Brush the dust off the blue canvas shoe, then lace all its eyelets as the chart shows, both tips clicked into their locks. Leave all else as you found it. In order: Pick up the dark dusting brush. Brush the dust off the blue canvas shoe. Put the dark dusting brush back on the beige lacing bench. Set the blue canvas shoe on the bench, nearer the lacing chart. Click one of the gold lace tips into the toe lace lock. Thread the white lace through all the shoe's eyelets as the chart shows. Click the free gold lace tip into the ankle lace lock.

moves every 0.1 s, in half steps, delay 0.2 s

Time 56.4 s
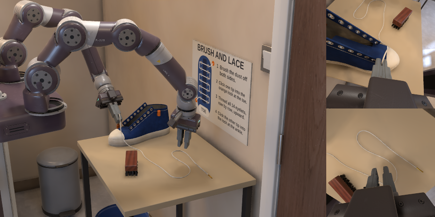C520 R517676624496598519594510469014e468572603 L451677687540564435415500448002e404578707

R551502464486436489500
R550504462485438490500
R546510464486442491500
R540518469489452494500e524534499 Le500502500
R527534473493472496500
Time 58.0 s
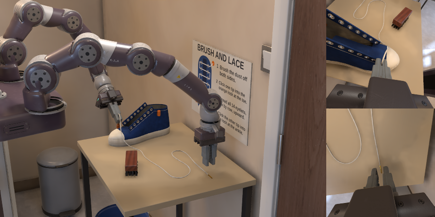C520 R538686607500600500590500543014e479591601 L451677687540564435415500448002e404578707

R507526479e511524489 Le501502499
R501522490
R497512497
R497502500500500500500
hold
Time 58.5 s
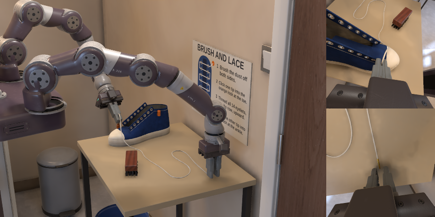C520 R540694600500600500591500542014e482598597 L451677687540564435415500448002e403578707

hold
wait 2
R497500500
R497504500
R499504501
R499504501
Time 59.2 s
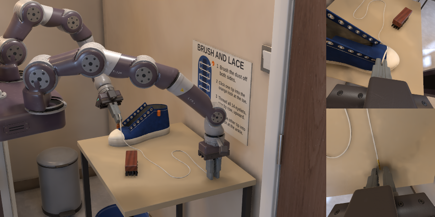C520 R540695600500600500591500542014e482599597 L451677687540564435415500448002e404578707

R497504500
R497504500
R497498500
hold
hold
